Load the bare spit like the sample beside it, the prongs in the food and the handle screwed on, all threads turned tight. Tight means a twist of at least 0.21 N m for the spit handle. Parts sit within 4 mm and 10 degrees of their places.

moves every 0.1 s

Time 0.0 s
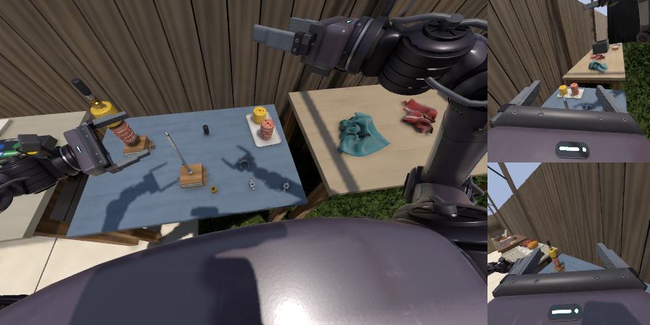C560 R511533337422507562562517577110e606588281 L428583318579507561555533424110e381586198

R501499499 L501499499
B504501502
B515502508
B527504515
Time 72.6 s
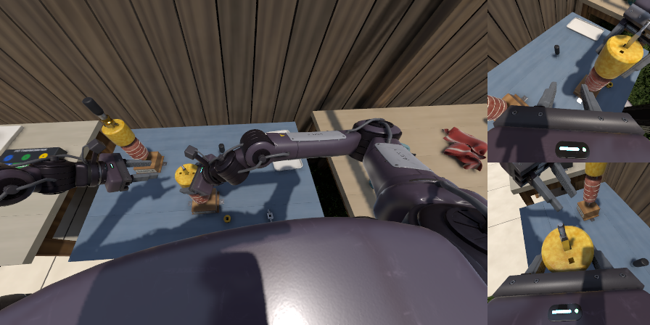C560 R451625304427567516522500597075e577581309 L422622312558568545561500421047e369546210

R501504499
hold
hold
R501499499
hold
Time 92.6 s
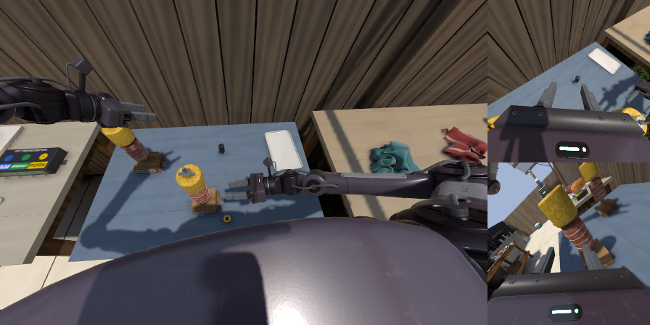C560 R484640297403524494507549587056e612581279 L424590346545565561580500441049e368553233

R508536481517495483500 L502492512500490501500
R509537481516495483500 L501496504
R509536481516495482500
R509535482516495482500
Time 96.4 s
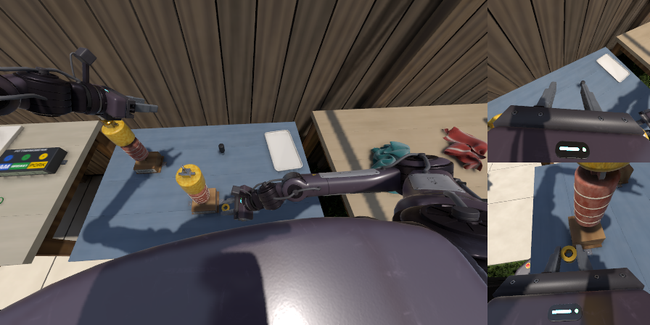C560 R478655289427569500500500600028e602586289 L424588349539566564586500448049e369553236

R502451517500494501500
R501451516500494501500
R501451515500494500500
R499451512500494500500e496476516
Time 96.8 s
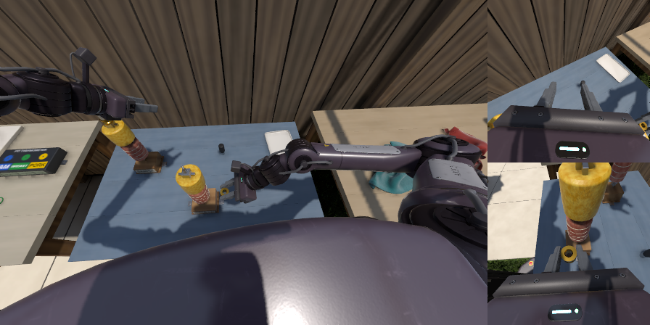C560 R479634297427568494491500600028e604576294 L424588349539566564586500448049e368553236

R497451508500494500500
R494450504500493500500
R491450500500492500500
R489450497500491500500
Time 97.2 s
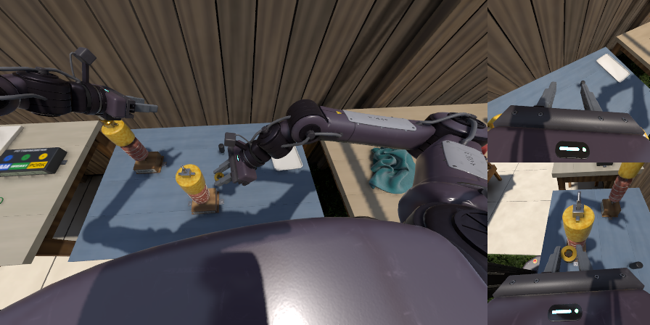C560 R476612299428568486481500598028e600567301 L424588349539566564586500448049e368553236

R488452494500491500500
R490461494500493500500
R494474496500496501500
R497485497500498501500
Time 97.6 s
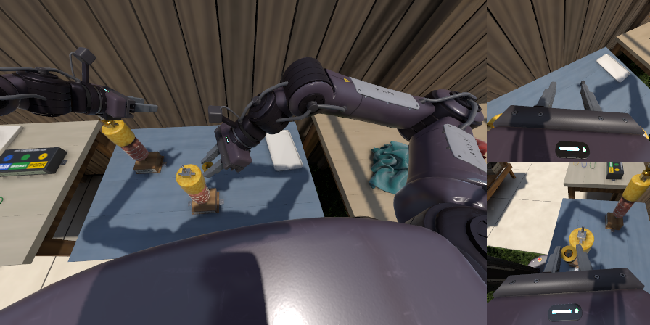C560 R472595297430569479471500596028e594560307 L425588349539566564586500448049e369553236

R500493498
R501497499
hold
hold
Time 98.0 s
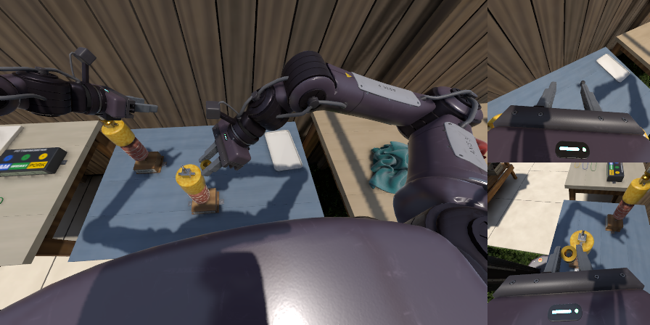C560 R472593297430568478470500595028e593560307 L424588349539566564586500448049e369553236

R501499500500499500500
hold
R491499501
R475498504
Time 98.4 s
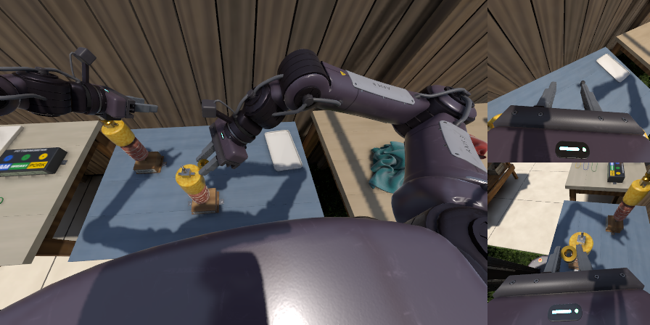C560 R468593298431568477469500595028e591560309 L424588349539566564586500448049e368553236

R463498507
R460498508
R468499507500500501500
R484502503
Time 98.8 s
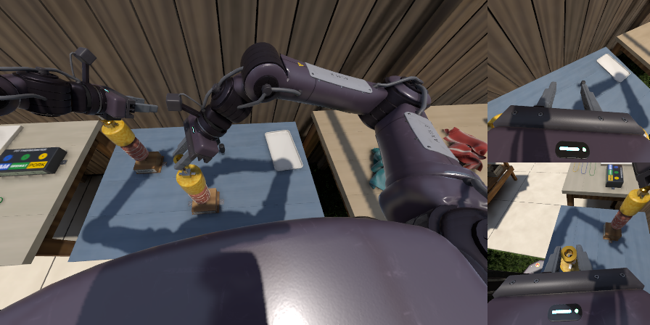C560 R453593301431568477469501595028e576559316 L425588349539566564586500448049e369553236

R496506500
R501507499
R501508499
R501510500e499501500
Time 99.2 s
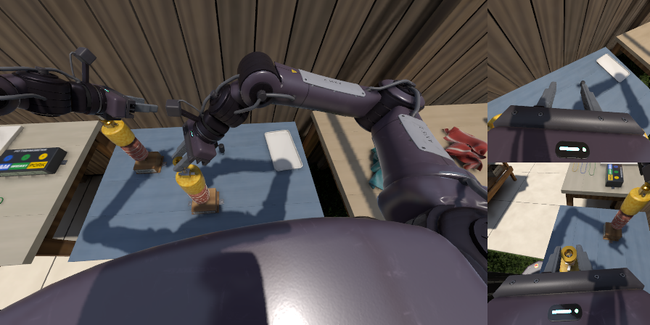C560 R452597301430568477469500595028e574561316 L425588349539566564586500448049e368553236

R501508499
hold
R502500499
hold
hold
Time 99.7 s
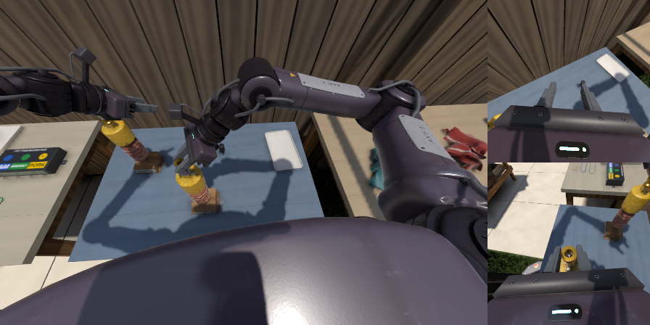C560 R452598301430568477469500595028e575561316 L425588349539566564586500448049e369553236

R501507499
R501514499
R501514499
R502511499
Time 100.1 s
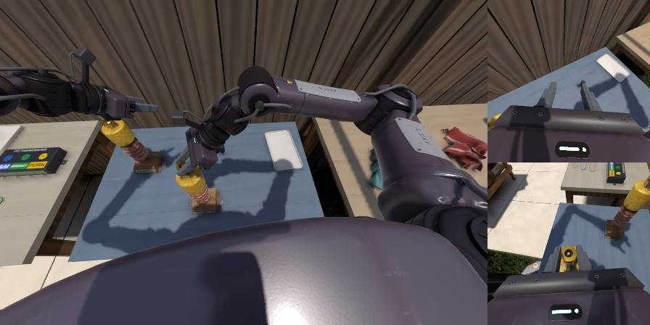C560 R452603301430568477469500595028e575564315 L425588349539566564586500448049e369553236

R502509499
R502506499
R501503499
hold
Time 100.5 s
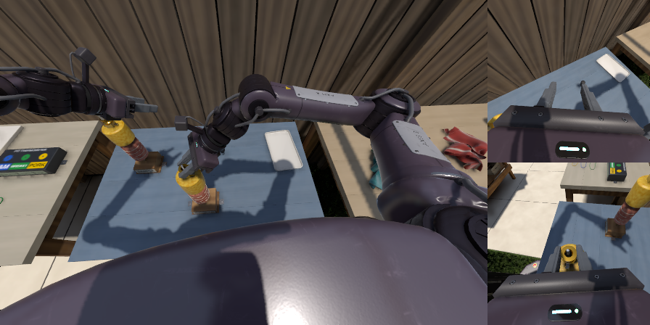C560 R452606302430568477469500595028e575565315 L425588349539566564586500448049e369553236

hold
hold
R502500499500500500519
hold
hold
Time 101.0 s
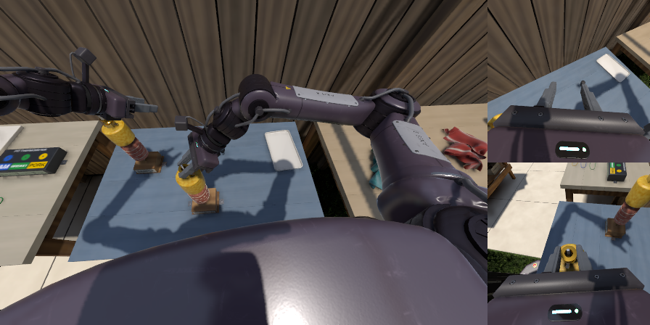C560 R452606302430568477469500595029e575565315 L425588349539566564586500448049e369553236

hold
hold
hold
hold
hold
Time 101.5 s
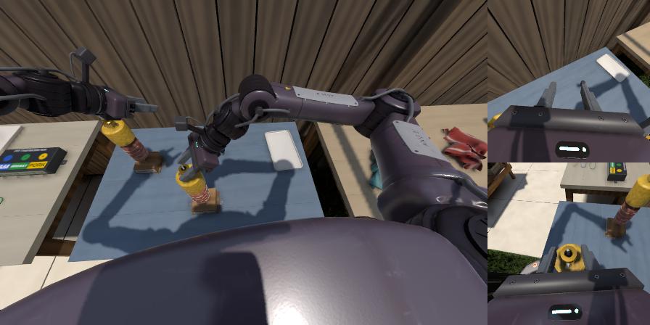C560 R452606302430568477469500595048e575565315 L425588349539566564586500448049e369553236

R511496502500500500504 L502489499500499500500
R528489508 L504471500500498500500
R537483511500501500500 L506458501500497500500
R534478510500502500500 L507455502500496500500
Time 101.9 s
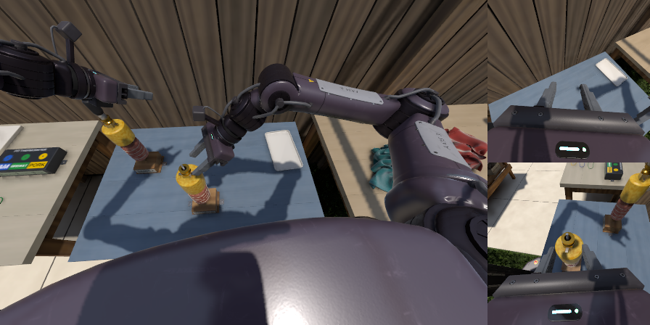C560 R464601305430568478470500595052e585563312 L426575350537566566587500451049e369551239

R520472509500506500500 L507463502500495500500
R502464508500510500500 L504476502501495500500
R488461509500514500503 L502488501
R479461513500518499500 L500495500500499500500
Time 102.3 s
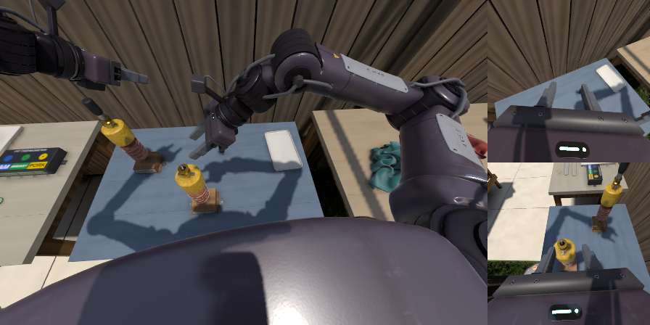C560 R463586310427568491488500599052e587557311 L427566351533565568590500456049e370548243

R480469514500516499500
R487480511501511500500
R495490507501507501500
R500496502
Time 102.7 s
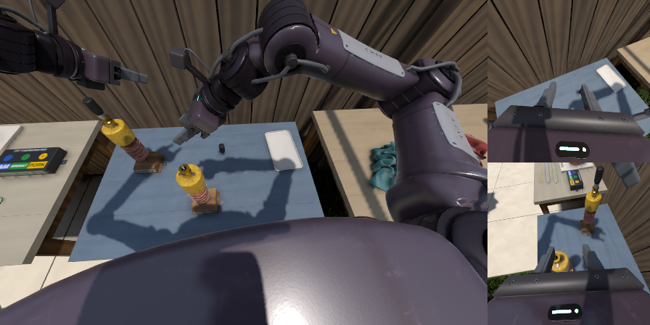C560 R458578315427568502503500600055e580551315 L427566351533565568590500456049e371547244

R501499499500500500500
hold
R501500499
B500502501
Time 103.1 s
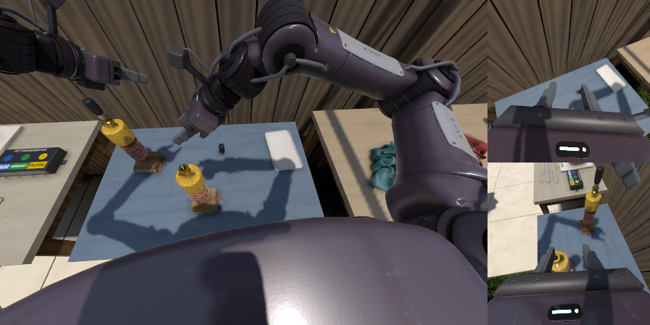C560 R458578315427569502503500600055e579551315 L427566351533565568590500456049e371547244

B501509503
B503519505
B505530508
B505539511
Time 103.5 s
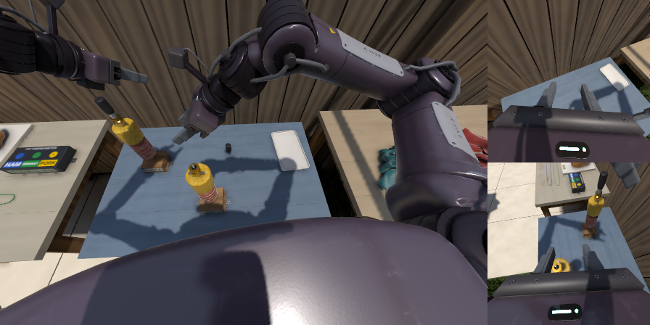C560 R457578315427568502502500600055e580551315 L427565351533566568590500456049e371547244

B506546513
B507551514
B508554515
B507556515
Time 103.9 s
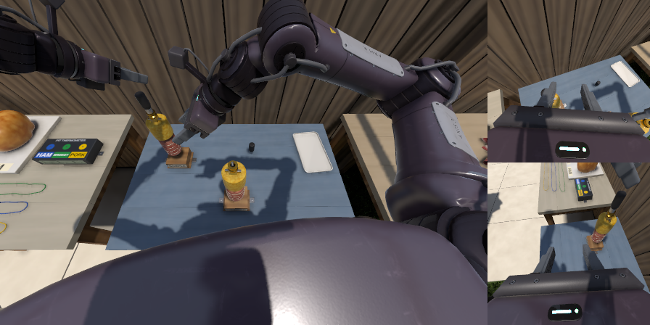C560 R458578315427568502502500600055e583551315 L427566351533565568590500456049e374547245

B507557516
L501499498 B507555515
B507552515
B507547513
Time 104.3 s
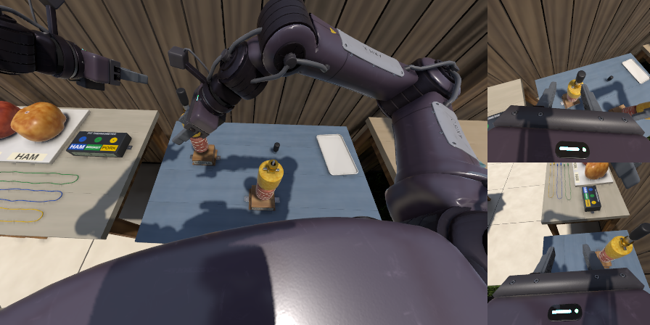C560 R458578314427569502502500600055e584551315 L427566351533565568590500456049e374547245

B506540511
B504531509
B503522507
B502513504
